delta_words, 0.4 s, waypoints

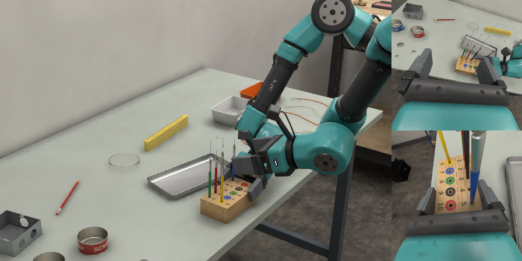R 111 786 1351, -56 34 -76, -80 0 59, 80. L 124 613 1195, -82 32 48, 51 0 86, 94. Camera 826, 0 42 91, 100 -1 0

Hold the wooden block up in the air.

R up 3 tipaway 0 close 10 L right 0 tipaway 0 close 40
